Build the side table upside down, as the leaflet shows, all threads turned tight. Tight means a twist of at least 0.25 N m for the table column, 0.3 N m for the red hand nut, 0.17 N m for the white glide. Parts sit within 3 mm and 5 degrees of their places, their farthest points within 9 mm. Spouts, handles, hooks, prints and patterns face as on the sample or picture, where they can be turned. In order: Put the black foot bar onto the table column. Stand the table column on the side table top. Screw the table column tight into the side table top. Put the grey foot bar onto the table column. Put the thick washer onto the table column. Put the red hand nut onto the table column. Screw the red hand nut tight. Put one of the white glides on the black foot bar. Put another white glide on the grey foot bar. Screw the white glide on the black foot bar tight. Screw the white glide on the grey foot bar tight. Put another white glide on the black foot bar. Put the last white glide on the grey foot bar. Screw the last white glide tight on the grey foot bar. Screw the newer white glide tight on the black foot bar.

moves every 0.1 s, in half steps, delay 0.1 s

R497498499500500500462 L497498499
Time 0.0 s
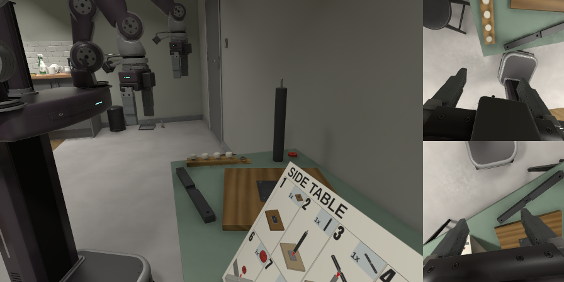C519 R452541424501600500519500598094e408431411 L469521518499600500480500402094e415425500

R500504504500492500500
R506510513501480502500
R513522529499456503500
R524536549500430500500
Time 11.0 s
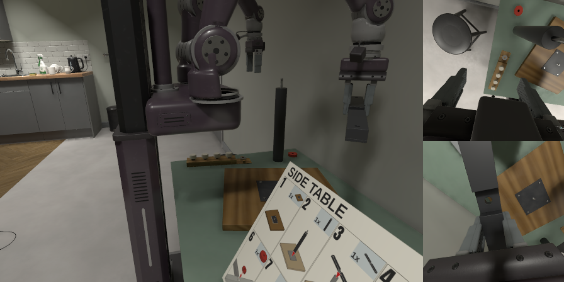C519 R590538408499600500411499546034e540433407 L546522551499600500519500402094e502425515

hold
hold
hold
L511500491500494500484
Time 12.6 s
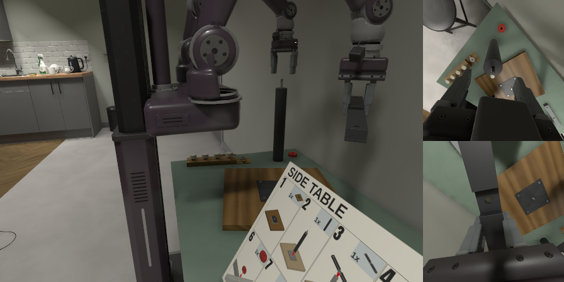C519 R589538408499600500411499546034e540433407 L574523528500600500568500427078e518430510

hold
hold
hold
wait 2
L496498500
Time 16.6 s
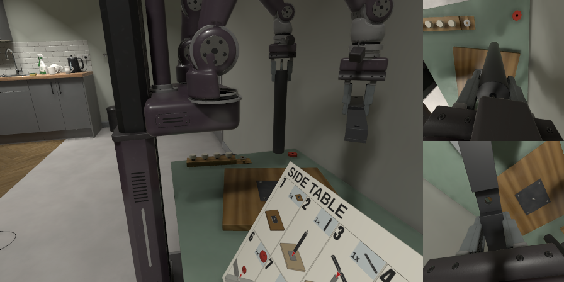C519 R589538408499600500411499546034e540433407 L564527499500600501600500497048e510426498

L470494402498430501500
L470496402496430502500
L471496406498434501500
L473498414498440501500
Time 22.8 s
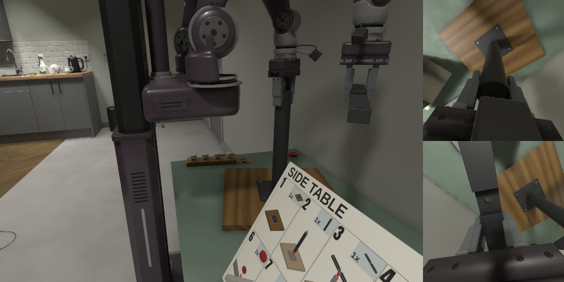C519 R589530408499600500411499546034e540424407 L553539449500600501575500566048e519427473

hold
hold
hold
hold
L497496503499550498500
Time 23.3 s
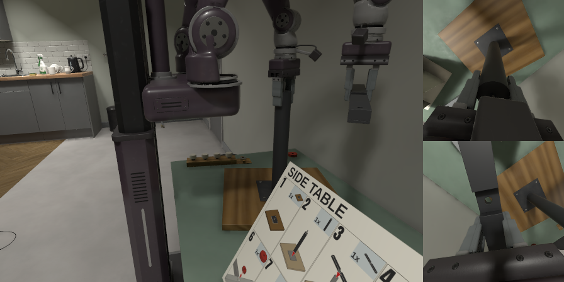C519 R589530408499600500411499546034e540424407 L553539449500600501575500566048e519427473

L497496503499600498500
L496496502499618498500
L496496502499618498500
L496496502499620498500
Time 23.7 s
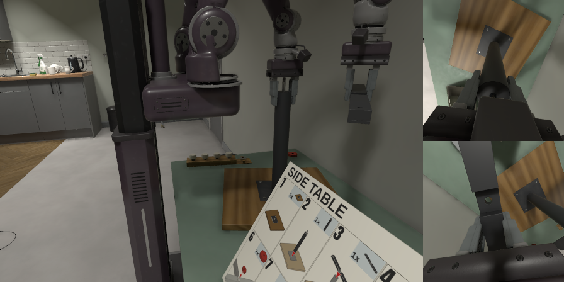C519 R589530408499600500411499546034e540424407 L553539449500600500600500492048e519427473

L496496502499622498500
L495496502499622498500
L495496502499620498500
L495496502499622498500
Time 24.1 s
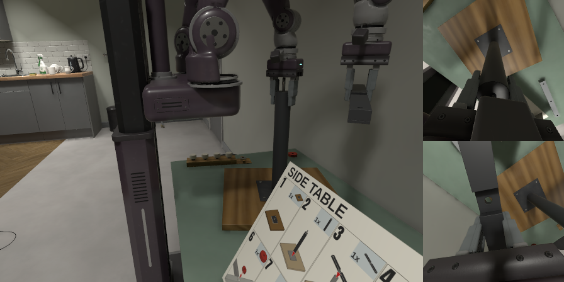C519 R590530408499600500411499546034e540424407 L553539449500600500556501417048e519427473

L495496502499620498500
L493496503498620496500
L493496503498620496500
L493496503499622498500
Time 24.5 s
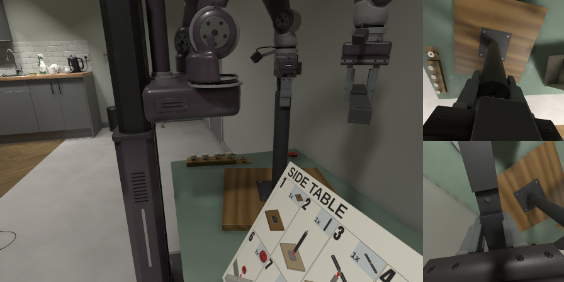C519 R590530408499600500411499546034e540424407 L553539449500600501471500404048e518427473

L493496505499622498500
L493496505499620498500
L493496505499620498500
L494496507499620498500
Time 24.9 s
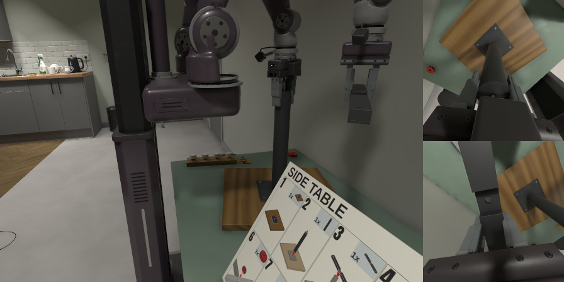C519 R590530408499600500411499546034e540424407 L553540449500600501407500463048e518427473

L496496506499620498500
L496496506499620498500
L496496506499620498500
L496496506499620498500
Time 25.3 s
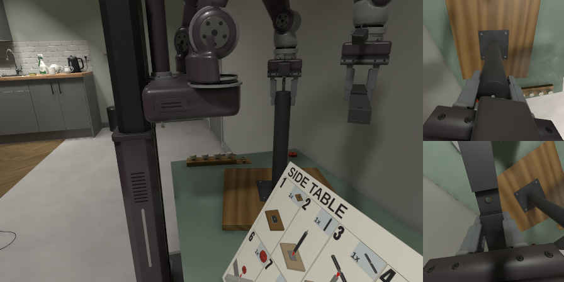C519 R589530408499600500411499546034e540424407 L553540449500600500412499548048e519428474

L498496505499622498500
L498496505499620498500
L498496505498620496500
L498496505498622496500
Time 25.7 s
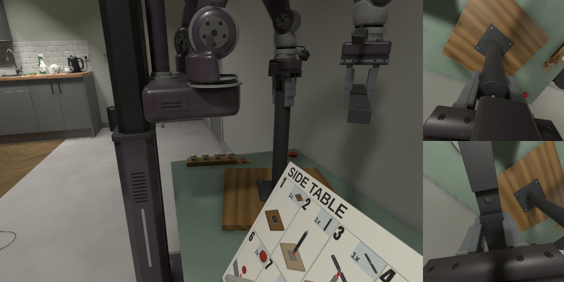C519 R589530408499600500411499546034e540424407 L553540449500600501482499598048e519428474

L499496503498614496500
L499496503498570496500
L499500503499526498510
L499500503499504498509
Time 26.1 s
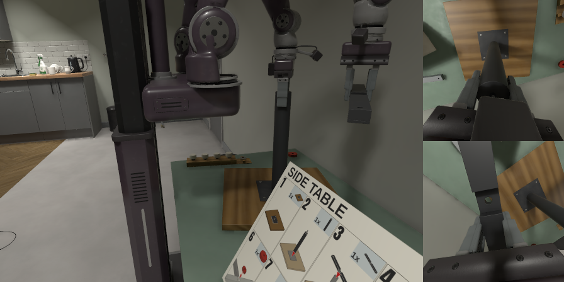C519 R589530408499600500411499546034e540424407 L553540449499600501536500593058e519428473

L497500503499492498500
L496498502499450498500
L496498502499406498500
L496498502498382501500
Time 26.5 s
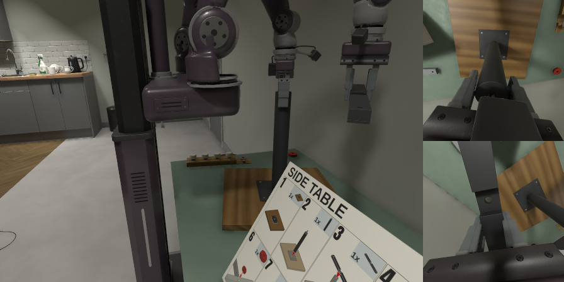C519 R589530408499600500411499546034e540424407 L553540449500600500501500600057e518428474

L496498502498380501500
L498498501500378500500
L498498501500378500500
L496498502498378501500
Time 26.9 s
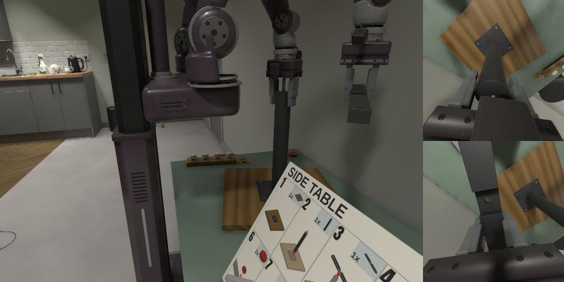C519 R589530408499600500411499546034e540424407 L553540449500600500423500564057e518428474

L496498502498380501500
L498498501500380500500
L498498501500380500500
L498498501498378501500
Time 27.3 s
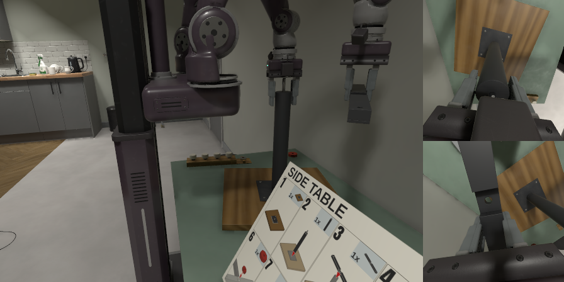C519 R589530408499600500411499546034e540424407 L553540449500600500402501480057e518428474

L496498502498378501500
L496498502498380501500
L496498502500380500500
L498498501500378500500
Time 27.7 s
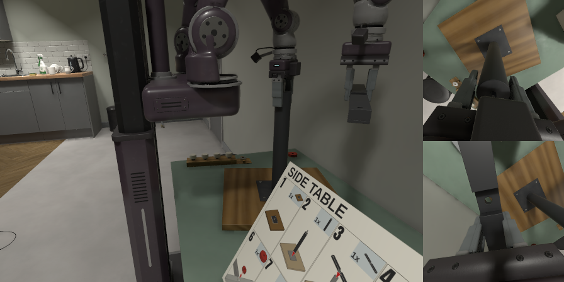C519 R589530408499600500411499546034e540424407 L553540449500600500454500411057e518428474

L498498501498380501500
L499498503498380501500
L499498503498380501500
L498498501498378501500
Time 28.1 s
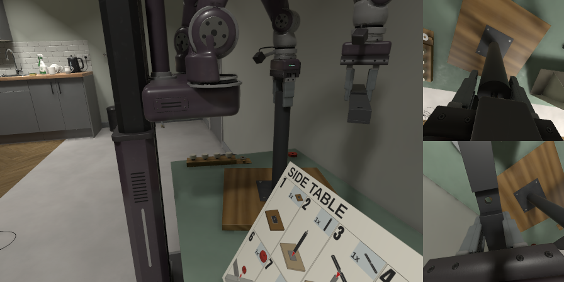C519 R589530408499600500411499546034e540424407 L553540449500600500540500408057e518428474

L496498502500378500500
L496498502500380500500
L498498501499386498500
L498500501499428498500
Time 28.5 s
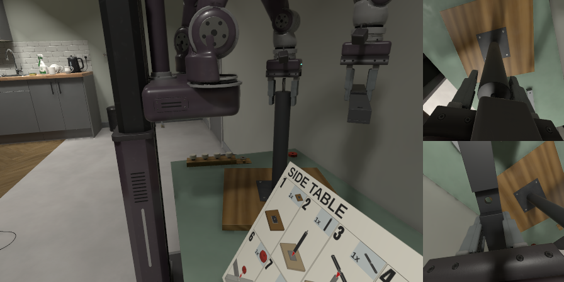C519 R589530408499600500411499546034e540424407 L553540449500600500596500472057e518428474

L496500502500474500500
L496498502
hold
L498498501499500498488
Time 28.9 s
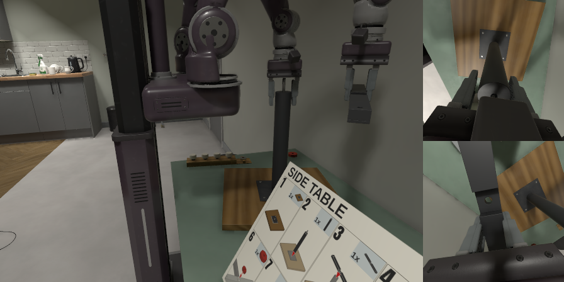C519 R589530408499600500411499546034e540424407 L553540449500600501599500484057e518428474

hold
hold
hold
L496498502500510500500
L496498502500550500500
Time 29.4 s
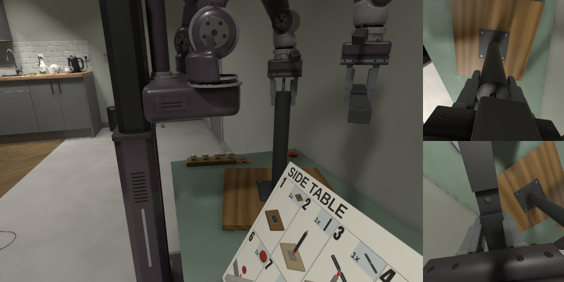C519 R589530408499600500411499546034e540424407 L553540449500600500599500483048e518428474

L499498503500594500500
L499498503499616498500
L499498503499620498500
L499498503499622498500
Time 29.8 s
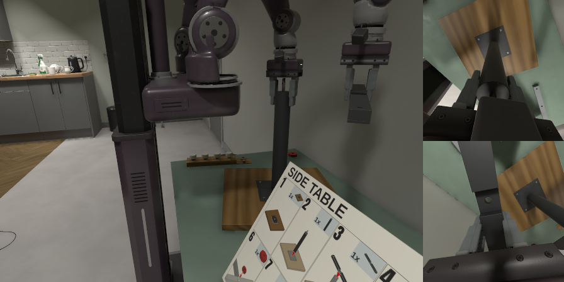C519 R589530408499600500411499546034e540424407 L553540449500600500566500425048e518428474

L498498501499620498500
L498498501499622498500
L498498501499622498500
L498500501499620498500
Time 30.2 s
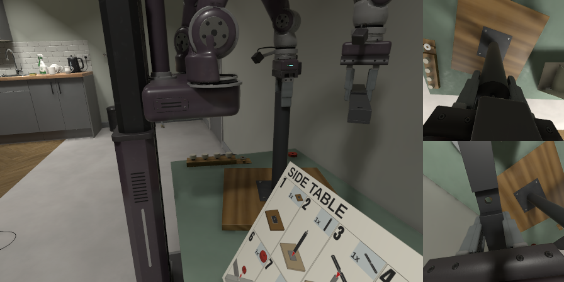C519 R589530408499600500411499546034e540424407 L553540449500600500482500402048e518428474

L498500501502622499500
L498500501502620499500
L499500503501620497500
L498498501501622497500
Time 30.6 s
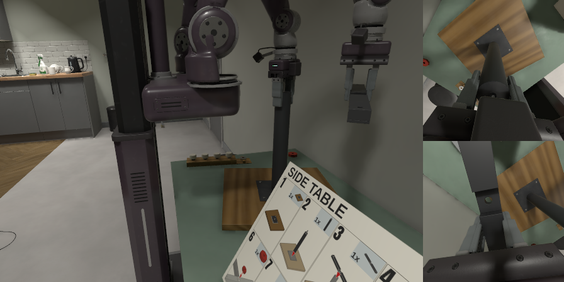C519 R589530408499600500411499546034e540424407 L553540449500600500413500451048e518428474

L498500501501622497500
L499500503501622497500
L499500503501622497500
L499500503501622497500
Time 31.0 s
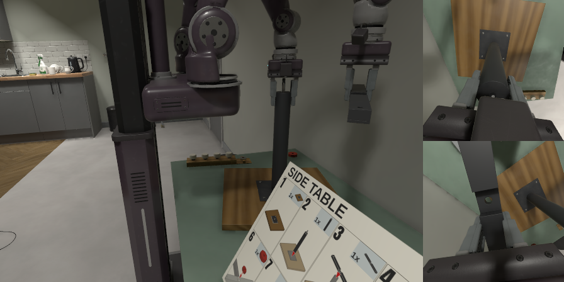C519 R589530408499600500411499546034e540424407 L553540449499600500407499538048e519428474

L499500503501622497500e501496497
L499500503501622497500
L499500503501622497500
L499500503499622498500
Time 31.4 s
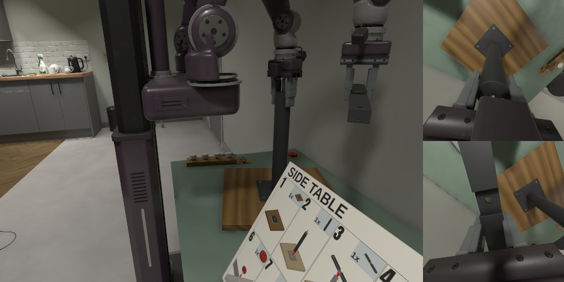C519 R589530408499600500411499546034e541424407 L553540449499600500471499596048e519428473

L499500503499614498500
L499498503499570498500
L499498503499526498510
L499498503499504498509
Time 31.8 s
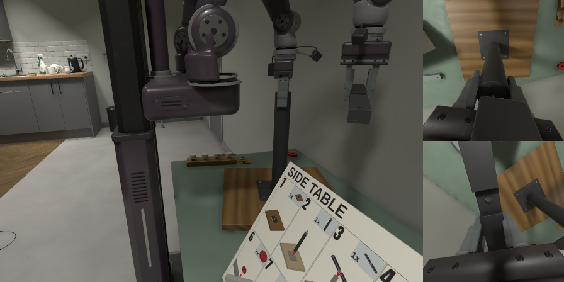C519 R589530408499600500411499546034e541424407 L553540449499600500536500593048e519428473

hold
L496498502
L496498500499492498500
L496500502500450500500
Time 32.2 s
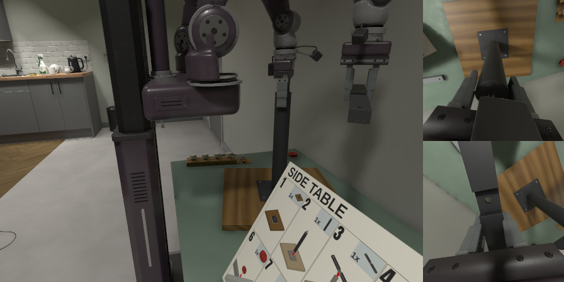C519 R589530408499600500411499546034e541424407 L553540449500600500535500594057e519428473

L498500501500406500500
L498498501498384501500
L498498501498380501500
L498498501500378500500
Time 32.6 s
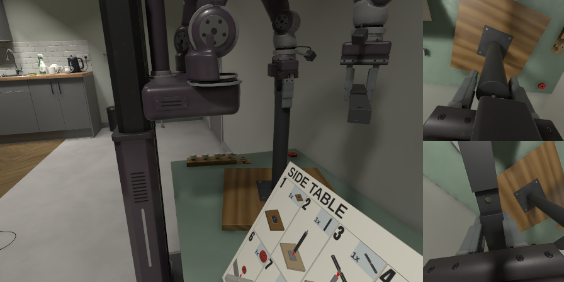C519 R589530408499600500411499546034e541424407 L553540449500600500469500595057e519428473

L498498501500378500500
L498498501500378500500
L497498503498378501500
L496498502498378501500
